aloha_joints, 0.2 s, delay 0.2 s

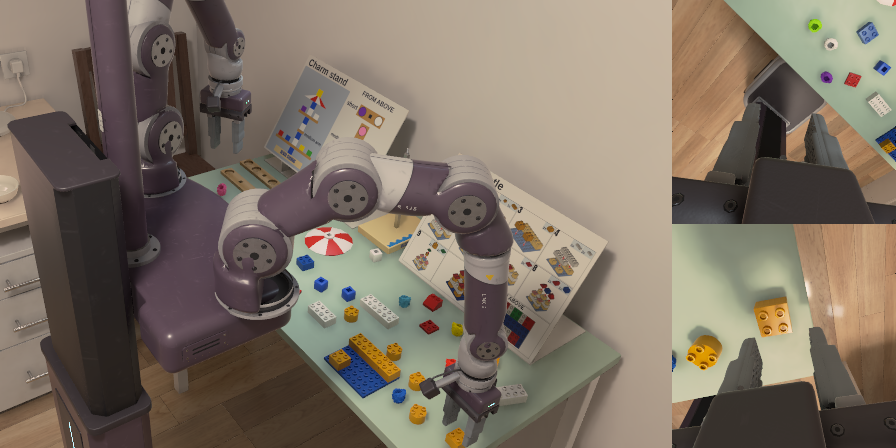R joints 37 50 31 88 1 10 -35, 351 -410 59, 0 1 -100, -5 -100 -1, 43. L joints 24 0 11 139 0 31 11, 275 282 325, 1 0 -100, 57 -82 0, 41. Torso joints 810. Base. Camera -396 -916 1057, 53 64 -56, 80 -60 7
[0.411, -0.005, 0.184, 2.418, -0.002, 0.537, 0.193, 0.44, 0.653, 0.877, 0.547, 1.541, 0.010, 0.182, -0.609, 0.46, 0.810, 0.000, 0.000, 0.000]

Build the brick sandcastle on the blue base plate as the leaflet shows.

[0.411, -0.005, 0.184, 2.418, -0.002, 0.537, 0.193, 0.44, 0.643, 0.881, 0.545, 1.536, 0.011, 0.186, -0.599, 0.46, 0.810, 0.000, 0.000, 0.000]
